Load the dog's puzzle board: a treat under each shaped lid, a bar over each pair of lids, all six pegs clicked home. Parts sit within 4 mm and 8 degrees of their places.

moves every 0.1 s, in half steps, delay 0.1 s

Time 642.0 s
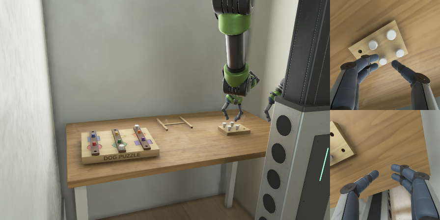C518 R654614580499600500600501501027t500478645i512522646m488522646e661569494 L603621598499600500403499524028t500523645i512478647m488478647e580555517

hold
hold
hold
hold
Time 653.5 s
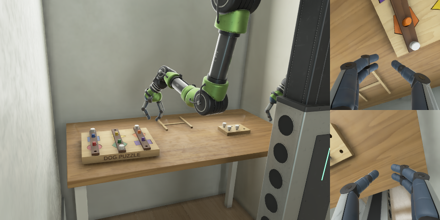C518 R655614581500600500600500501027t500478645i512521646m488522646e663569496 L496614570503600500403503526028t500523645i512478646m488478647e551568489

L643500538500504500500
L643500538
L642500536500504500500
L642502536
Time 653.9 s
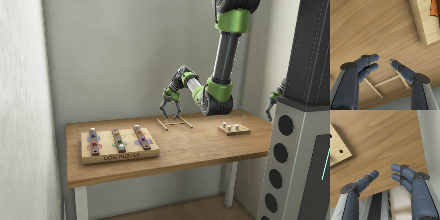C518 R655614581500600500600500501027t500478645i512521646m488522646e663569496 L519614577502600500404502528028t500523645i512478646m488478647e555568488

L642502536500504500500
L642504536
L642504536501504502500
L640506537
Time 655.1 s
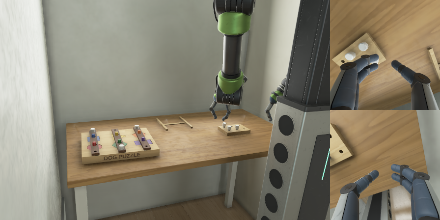C518 R656614581500600500600500501027t500478645i512521646m488522646e663569496 L587620595499600500405499533028t500523645i512478646m488478647e573562508

L517534502
L504524499
L500516497
L499510498
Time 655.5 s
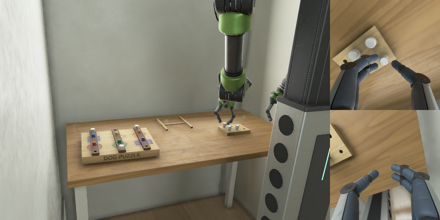C518 R656614581500600500600500501027t500478645i512521646m488522646e663569496 L592626596500600500406500533028t500523645i512478646m488478647e575560511

L499504498
hold
hold
Lt500496500i500505500m500505500
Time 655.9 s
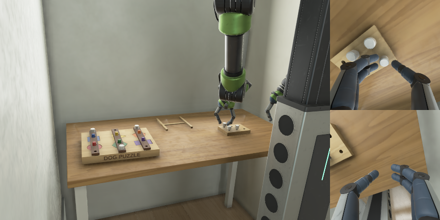C518 R656614581500600500600500501027t500478645i512521646m488522646e663569496 L592627596500600501406500533028t500523645i512478646m488478647e575560511

L499500496
L499502496t500496500m500505500
Lt500496500i500505500m500506500
Lt500496500i500505500m500505500
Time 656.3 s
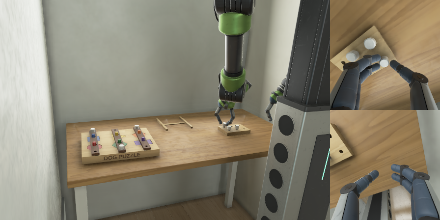C518 R656614581500600500600500501027t500478645i512521646m488522646e663569496 L592627596500600501406500533019t500519645i512482646m488483647e575560511

Lt500496500i500505500m500505500
L499494498t500499500i500501500m500501500
L499488498t500494498i500504498m500505498
L498476497t500488495i500509496m500510496
L496462498t500483492i500513494m500514494
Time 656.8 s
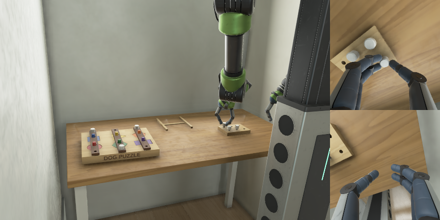C518 R656614581500600500600500501027t500478645i512521646m488522646e663569496 L592626596500600501406500533014t500517645i512485647m488486647e575560511

L482450493i500512495
L452442486i500513495
L420444477
L392452469
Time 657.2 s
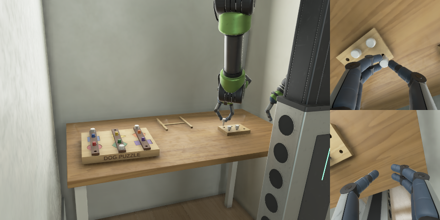C518 R656614581500600500600500501027t500478645i512521646m488522646e663569496 L590620596500600501406500533011t500515644i512486646m488487646e574561509

L375462463
L366470461
L363476460
L361482461
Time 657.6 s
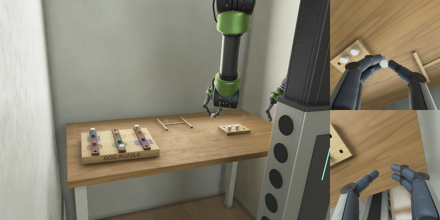C518 R655614581500600500600500501027t500478645i512521646m488522646e663569496 L571613591500600501406500533011t500515644i512486646m488487646e566565501

L363486460498498501500
L361488461
L360490460
L360492460
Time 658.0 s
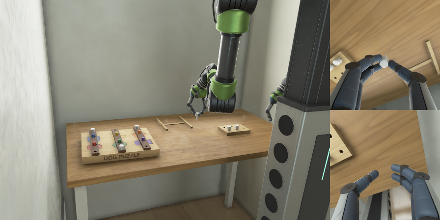C518 R655614581500600500600500501027t500478645i512521646m488522646e663569496 L548611585501600500405501532011t500515644i512486646m488487646e560567494

L362494459
L363494460
L363494460
L363496460
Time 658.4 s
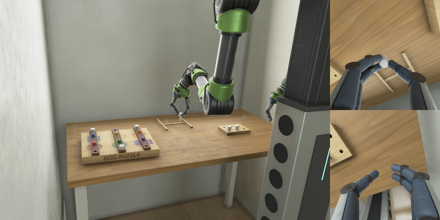C518 R655614581500600500600500501027t500478645i512521646m488522646e663569496 L523609578501600500405501532011t500515644i512486646m488487646e556568489

L362498459
L363498460501498502500
L361498461
L361498461
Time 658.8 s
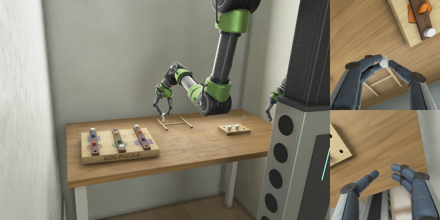C518 R655614581500600500600500501027t500478645i512521646m488522646e663569496 L503609573501600500405501532011t500515644i512486646m488487646e553568488

L361500461
L363502460
L363502460
L363502460
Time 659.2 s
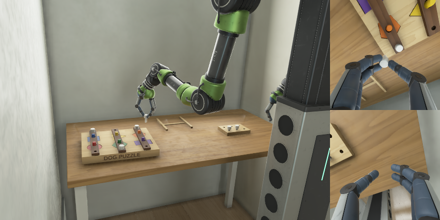C518 R655614581500600500600500501027t500478645i512521646m488522646e663569496 L480610567501600500405501532011t500515644i512486646m488487646e546567491

L363504460
L367508462500498503500
L384512465
L410518473
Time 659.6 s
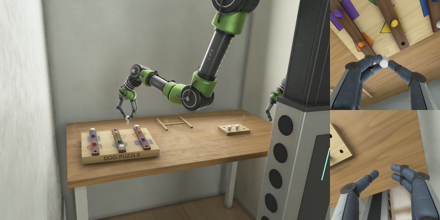C518 R655614581500600500600500501027t500478645i512521646m488522646e663569496 L458611561501600500405501531011t500515644i512486646m488487646e536564495

L441520482
L470520490
L489514496
L499510496
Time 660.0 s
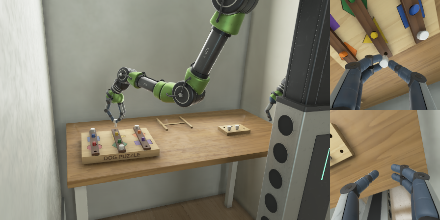C518 R655614581500600500600500501027t500478645i512521646m488522646e663569496 L446614557500600500405500531011t500515644i512486646m488487646e529561497

L500506497
hold
hold
hold
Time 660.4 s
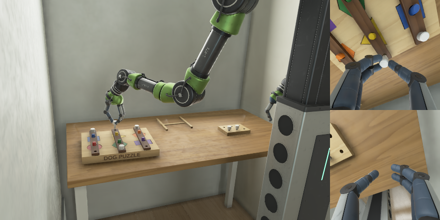C518 R655614581500600500600500501027t500478645i512521646m488522646e663569496 L445616557500600500405500531011t500515644i512486646m488487646e529561497

hold
L502500499501500494500
L500504500500500490500
L500512500
L500520500
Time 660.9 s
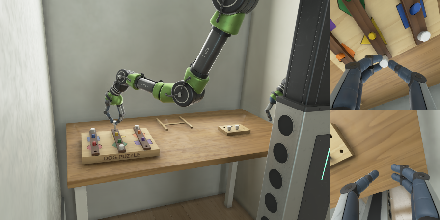C518 R655614581500600500600500501027t500478645i512521646m488522646e663569496 L445616557502600500405502531011t500515644i512486646m488487646e528561498

L500526500500500497500
L502530499
L502530499
L503534498
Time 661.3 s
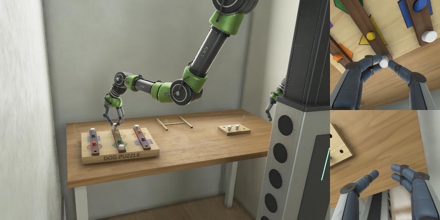C518 R655614581500600500600500501027t500478645i512521646m488522646e663569496 L445620558505600500405505531011t500514644i512486646m488487646e527560499

L502532499
L503530498
hold
hold
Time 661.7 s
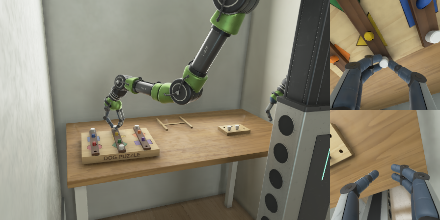C518 R656614581500600500600500501027t500478645i512521646m488522646e663569496 L445623558505600500405504531011t500514644i512486646m488487646e527560499

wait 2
L502510496t500492498i500507498m500508498
L502504496t500499500i500501500m500501500
L502500496t500501500i500499500m500499500
Lt500502500i500498500m500497500
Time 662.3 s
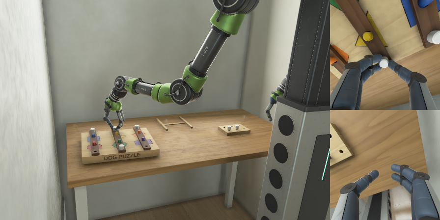C518 R656614581500600500600500501027t500478645i512521646m488522646e663569496 L445624558505600500405504531012t500515644i512485646m488486647e527560499

L503498498t500503500i500496500m500496500
L503490498t500504500
L506478498i500497500m500497500
L513466500i500497500m500496500
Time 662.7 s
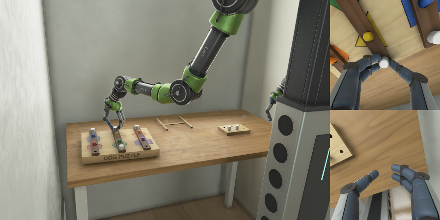C518 R655614581500600500600500501027t500478645i512521646m488522646e663569496 L445624557505600500405505531019t500518644i512481646m488482647e527560499

L534462505t500502501
L567464512t500502501
L602472519t500502501
L627478523500502500500t500502501
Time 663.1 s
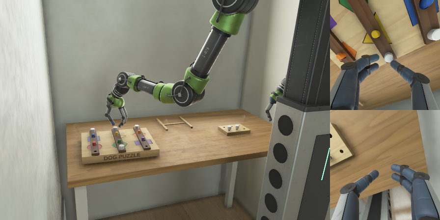C518 R655614581500600500600500501027t500478645i512521646m488522646e663569496 L449619558505600500405504531025t500521645i512479646m488479647e530561497

L638484524
L642488526500504500500
L644492525
L644494525500502500500
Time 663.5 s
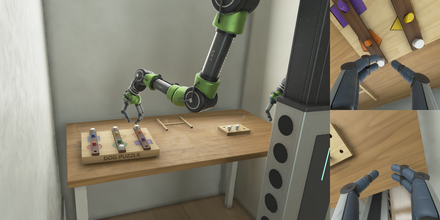C518 R655614581500600500600500501027t500478645i512521646m488522646e663569496 L470616562504600500405504532027t500523646i512479646m488478647e542566492

L644496525500502500500
L644496525500502500500
L644496525500504500500
L644498525
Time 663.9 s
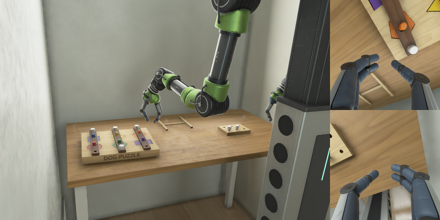C518 R655614581500600500600500501027t500478645i512521646m488522646e663569496 L494615567503600500406503533027t500523646i512479646m488478647e552568487

L642498526500504500500
L642500526
L643500528500502500500
L644500525500502500500
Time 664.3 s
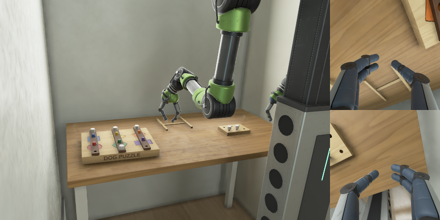C518 R655614581500600500600500501027t500478645i512521646m488522646e663569496 L517615571502600500406502535027t500523646i512479646m488478647e556569483

L644500525
L644500525500504500500
L642500526
L642502526
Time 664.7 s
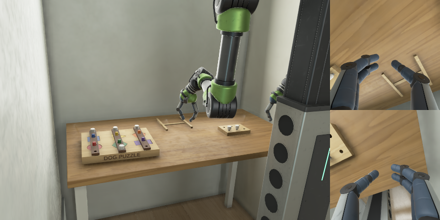C518 R655614581500600500600500501027t500478645i512521646m488522646e663569496 L540615576501600500407501536027t500523646i512479646m488478647e559569484

L642502526502502499500
L644504525500502500500
L644504525500504500500
L644506525
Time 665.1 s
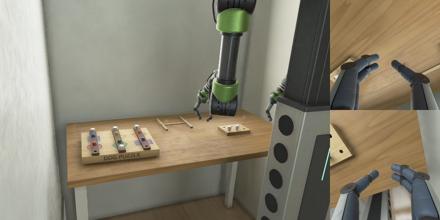C518 R655614581500600500600500501027t500478645i512521646m488522646e663569496 L564615580501600500407501537027t500523646i512479646m488478647e562568489

L644508525
L642512526502502499500
L639516526
L632522523500504500500
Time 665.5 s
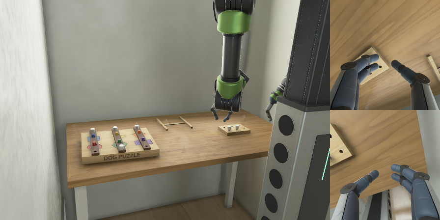C518 R656614581500600500600500501027t500478645i512521646m488522646e663569496 L587617585500600500408500539027t500523646i512479646m488478647e570565498

L612528519
L576538511500502500500
L541540504
L516534501
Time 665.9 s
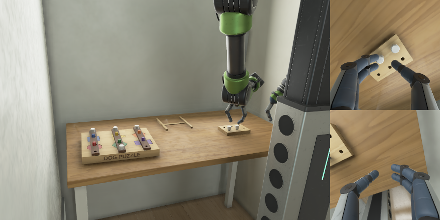C518 R656614581500600500600500501027t500478645i512521646m488522646e663569496 L606622588499600500408500540027t500523646i512479646m488478647e579561507

L504522499
L500514497
L500508497
hold
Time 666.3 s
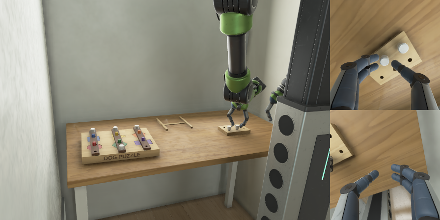C518 R656614581500600500600500501027t500478645i512521646m488522646e663569496 L608626589500600500408500540027t500523646i512479646m488478647e580560508

L499502498
hold
hold
hold
Lt500495500i500504500m500505500
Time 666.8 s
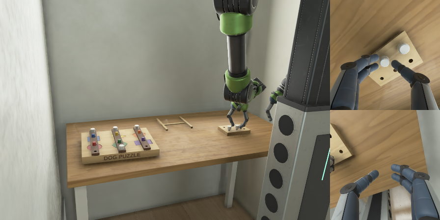C518 R656614581500600500600500501027t500478645i512521646m488522646e663569496 L608627589500600500408500540027t500523646i512479646m488478647e580560508

L498500497
Lt500495500i500504500m500505500
Lt500495500i500505500m500505500
Lt500495500m500505500
Lt500495500i500505500m500505500
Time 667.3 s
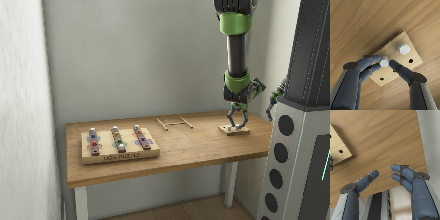C518 R656614581500600500600500501027t500478645i512521646m488522646e663569496 L608627589500600500408500540017t500517646i512483646m488484647e580560508

L499494498t500497499i500502499m500502499
L499488498t500491496i500506498m500507497
L498476497t500485493i500511496m500512495
L498460497t500483492i500513495m500514495
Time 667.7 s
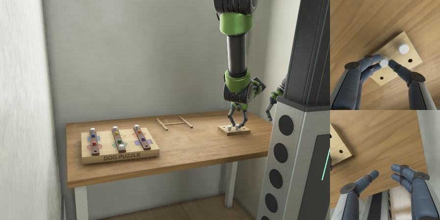C518 R656614581500600500600500501027t500478645i512521646m488522646e663569496 L608626589500600500408500540013t500515645i512484647m488485647e580560508

L486446491500498500500i500514495m500514495
L466432478500492500500t500484493
L437430460500484500500
L411440442500476500500
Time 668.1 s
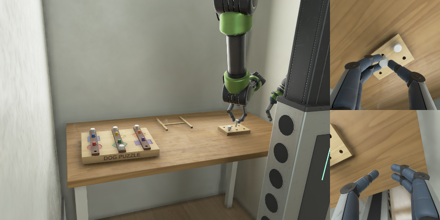C518 R656614581500600500600500501027t500478645i512521646m488522646e663569496 L605618587500600500407500538011t500514645i512484647m488486647e579561506

L390456430500470500500
L380472423500466500500
L376484421498466501500
L377492419498466501500
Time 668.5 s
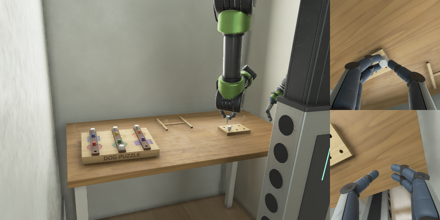C518 R656614581500600500600500501027t500478645i512521646m488522646e663569496 L588611576500600501403500522011t500514645i512484647m488486647e570566496

L376496421498466501500
L374500419498466501500
L374500419498466501500
L376500418498466501500
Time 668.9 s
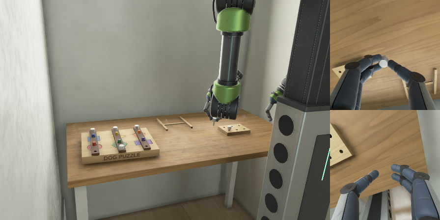C518 R656614581500600500600500501027t500478645i512521646m488522646e663569496 L568610564501600500400501503011t500514645i512484647m488486647e562569483

L377500419501464502500
L377500419501464502500
L376500421500466503500
L376498421500466503500
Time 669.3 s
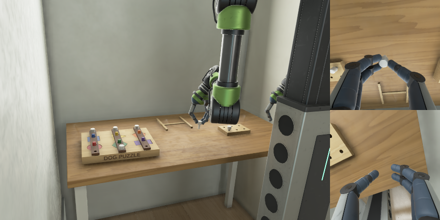C518 R655614581500600500600500501027t500478645i512521646m488522646e663569496 L547610551501600501401501484011t500514645i512484647m488486647e559569470

L377500419500466503500
L377500419500466503500
L377500419498466501500
L376500421498466501500
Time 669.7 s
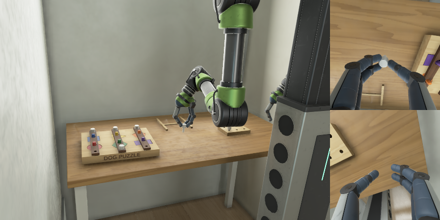C518 R655614581500600500600500501027t500478645i512521646m488522646e663569496 L527610539500600501406501465011t500514645i512484647m488486647e561569462

L376502421500466503500
L376504421500466503500
L377506419500466503500
L378508421500466503500
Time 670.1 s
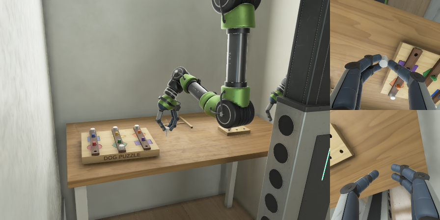C518 R655614581500600500600500501027t500478645i512521646m488522646e663569496 L507611526501600501415501448011t500514645i512484647m488486647e566568461

L390510430500470503500
L412514443500476503500
L440518463498484501500
L466520478
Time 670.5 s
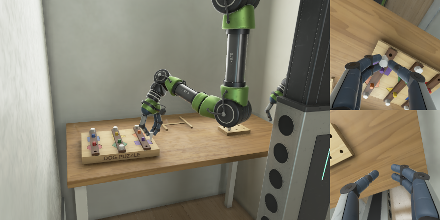C518 R655614581500600500600500501027t500478645i512521646m488522646e663569496 L491613515501600501424501435011t500514645i512484647m488486647e566569467

L486516491
L496512495
L499508498
hold
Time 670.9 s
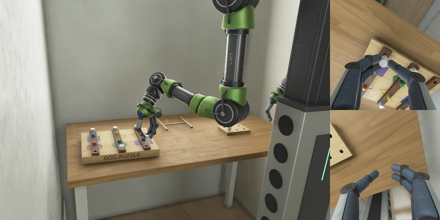C518 R655614581500600500600500501027t500478645i512521646m488522646e663569496 L488615514500600500426500433011t500514645i512484647m488486647e565569468

hold
hold
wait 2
L500500497503498498500
L499504496505498494500
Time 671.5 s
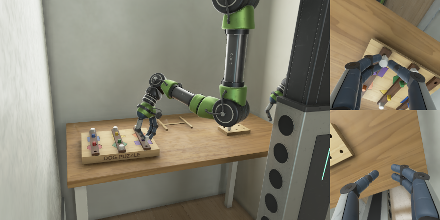C518 R655614581500600500600500501027t500478645i512521646m488522646e663569496 L487616514500600500426500433011t500514645i512484647m488486647e565569468

L498510497508498491500
L498516497507500492500
L499520498
L500524497
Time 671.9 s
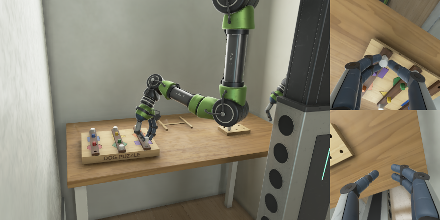C518 R655614581500600500600500501027t500478645i512521646m488522646e663569496 L487618514505600504426506433011t500514645i512484647m488486647e564569469

L500526497502500499500
L500528497
L500530497
L502528499
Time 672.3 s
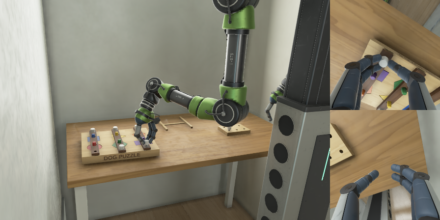C518 R656614581500600500600500501027t500478645i512521646m488522646e663569496 L487621513505600505426507433011t500513644i512484647m488486647e564569469

L502528499
L502526499
hold
hold
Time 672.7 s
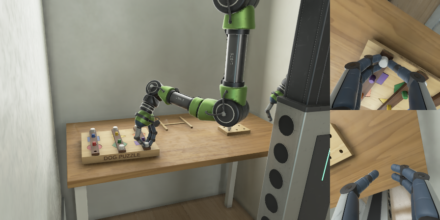C518 R656614581500600500600500501027t500478645i512521646m488522646e663569496 L487624513505600505426507433011t500513644i512484646m488486647e564569469

hold
L502510499t500491497i500508498m500507498
L502504499t500499500i500501500m500501500
L502500499t500501500i500499500m500499500
Lt500503500i500497500m500497500
L502498499t500503500i500496500m500496500
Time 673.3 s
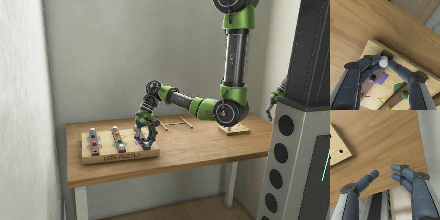C518 R655614581500600500600500501027t500478645i512521646m488522646e663569496 L487624513505600505426507433014t500515645i512483647m488485647e565569469

L502490499t500506500i500495500m500493500
L504478499t500508501i500495500m500494500
L510464503500502500500t500506501i500498500
L526458515501508502500
